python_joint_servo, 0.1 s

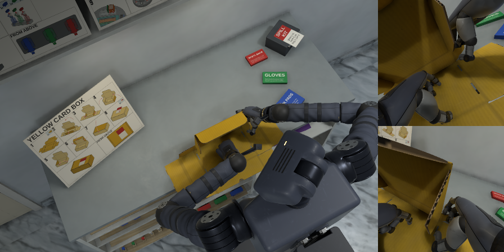R joints 36 48 -69 107 34 -40 68, 471 -101 907, -10 44 -89, 99 13 -5, 28, tips 16 15 107, 17 73 105, 6 44 74, -10 40 65, -21 39 60. L joints 33 23 -82 108 2 -80 89, 398 -12 868, -3 -15 -99, -100 -3 3, 47, tips 15 -5 124, 15 -90 126, 6 -44 75, -10 -40 66, -21 -39 59. Torso joints 830. Base. Camera -132 301 2530, 40 -11 -91, -45 -89 -9
right.servo_j([0.628, 0.839, -1.213, 1.875, 0.594, -0.700, 1.182])
right.gripper.move(0.028)
right.move_thumb(0.016, 0.015, 0.107)
right.move_index(0.017, 0.073, 0.105)
right.move_middle(0.006, 0.044, 0.074)
right.move_ring(-0.010, 0.040, 0.065)
right.move_little(-0.021, 0.039, 0.060)
left.servo_j([0.584, 0.394, -1.427, 1.891, 0.036, -1.394, 1.549])
left.gripper.move(0.047)
left.move_thumb(0.015, -0.005, 0.124)
left.move_index(0.015, -0.090, 0.126)
left.move_middle(0.006, -0.044, 0.075)
left.move_ring(-0.010, -0.040, 0.066)
left.move_little(-0.021, -0.039, 0.059)
torso.move(0.830)
base.move(0.000, 0.000, 0.000)

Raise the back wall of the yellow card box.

right.servo_j([0.691, 0.763, -1.243, 1.771, 0.603, -0.766, 1.189])
right.gripper.move(0.027)
right.move_index(0.017, 0.071, 0.106)
right.move_middle(0.006, 0.044, 0.075)
right.move_ring(-0.010, 0.041, 0.066)
right.move_little(-0.021, 0.039, 0.059)
left.servo_j([0.587, 0.391, -1.418, 1.840, 0.099, -1.365, 1.527])
left.gripper.move(0.051)
left.move_index(0.016, -0.096, 0.125)
